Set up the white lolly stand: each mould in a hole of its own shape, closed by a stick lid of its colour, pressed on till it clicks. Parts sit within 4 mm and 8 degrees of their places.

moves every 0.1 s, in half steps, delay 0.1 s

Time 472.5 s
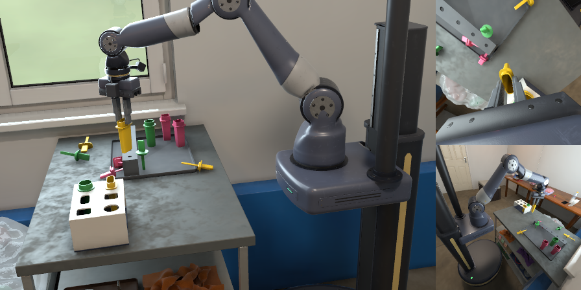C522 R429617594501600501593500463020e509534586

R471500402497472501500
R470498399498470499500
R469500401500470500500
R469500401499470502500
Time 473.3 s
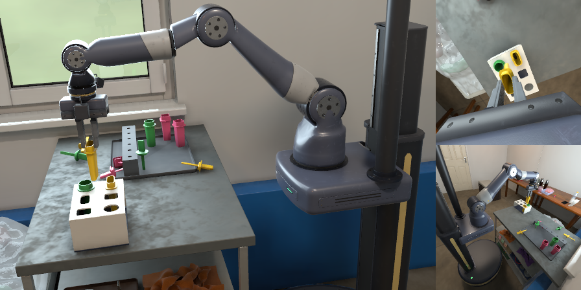C522 R415617552500600501600500505020e496548566

R488518456499486502500
R495522481
R500518496
R503510503
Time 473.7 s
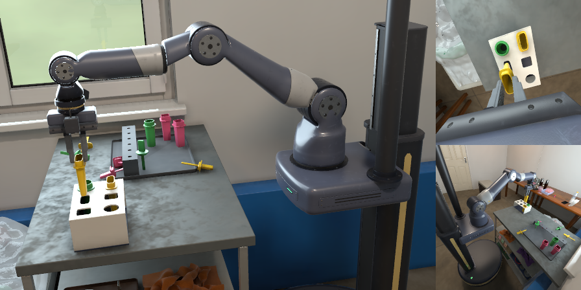C522 R411622539500600500598500519020e492556560

R503502503
hold
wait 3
R503498503
R502498505
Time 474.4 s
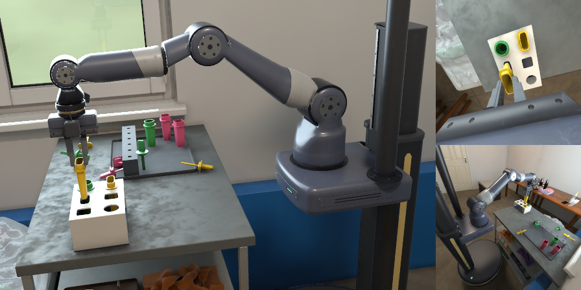C522 R411623539500600500598500518020e492556560

hold
hold
hold
R500506500500498500500
R500514500501498498500
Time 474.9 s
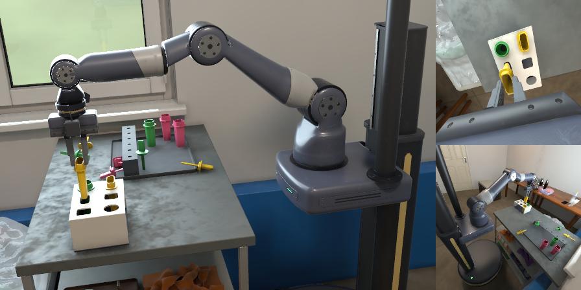C522 R411623539500600500598500518020e492556561

R499518502
R499516502
hold
hold
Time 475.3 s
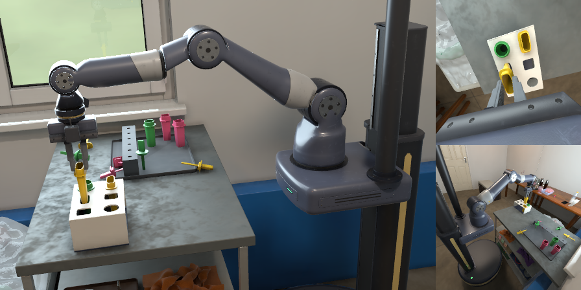C522 R410627539501600501598499519020e491558560

R504498502
hold
hold
R502524501
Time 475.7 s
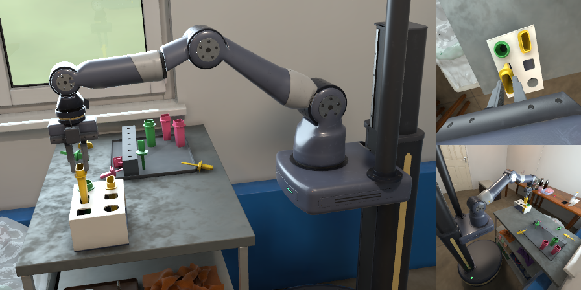C522 R410627539501600501598499519020e491558560

R502552501
R502572501
R501572503
R501558503
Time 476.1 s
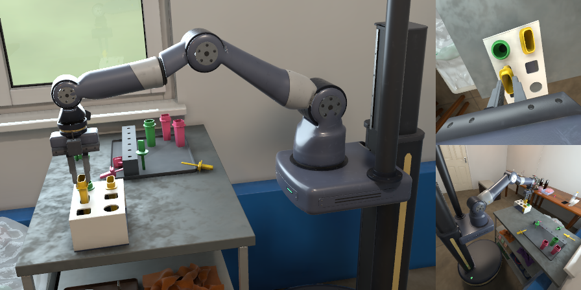C522 R410635539501600500598499519020e490561560

R503534503
R500514504
hold
hold
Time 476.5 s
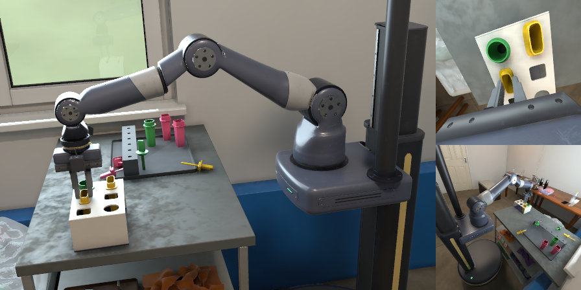C522 R411645539501600500598499519020e488563559

R501498503
hold
hold
hold
R502498501
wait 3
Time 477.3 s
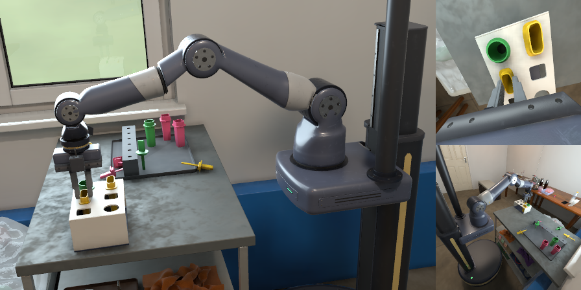C522 R411645539501600501598499519020e488564559

R501498503500500500528
hold
hold
hold
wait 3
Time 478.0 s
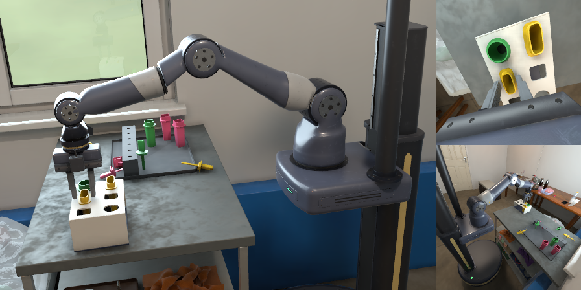C522 R410645539501600501598499519039e488564559

hold
R503494503
R504478510500502500500
R509464525500506500500
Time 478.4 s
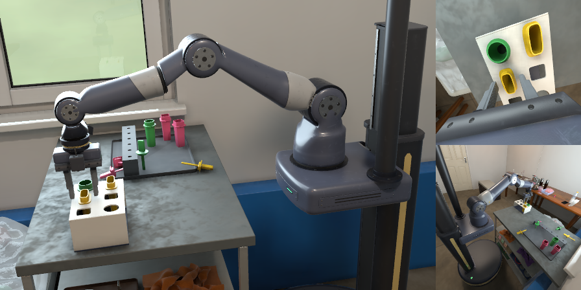C522 R411645539501600501598499519048e489563559

R517464553499512502500
R527472576499520502500
R534482592500524500500
R537492600501524498500
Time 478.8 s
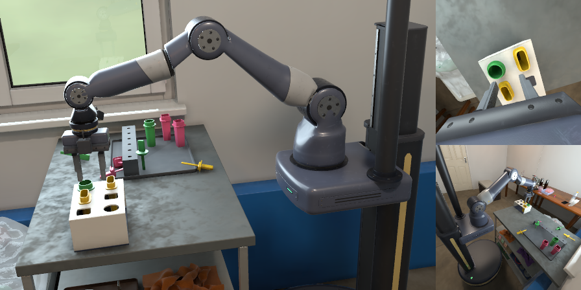C522 R414639549500600500599500510048e493554565

R536496601500526500500
R536496601500526500500
R537496600500526500500
R536498601500526500500
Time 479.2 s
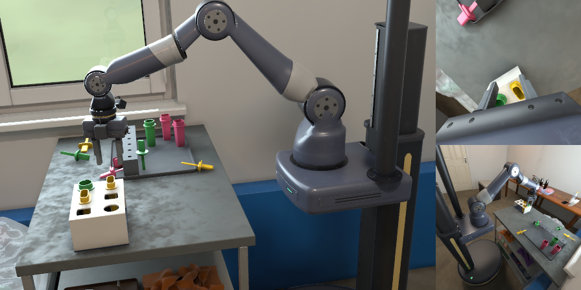C522 R423637574500600500599500488048e498544576

R538496602500526500500
R538496602501526498500
R536496601501526498500
R537496600502526501500
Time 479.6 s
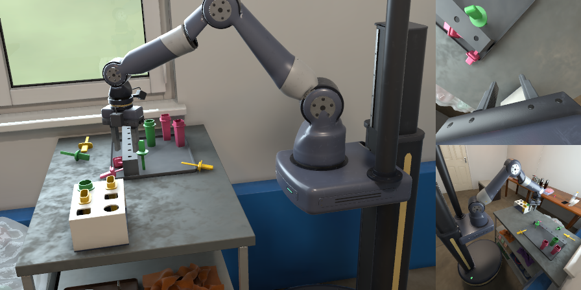C522 R431637596501600500595499469048e503539587

R538496602502526501500
R538496602500526500500
R536498601500526500500
R536498601502526501500
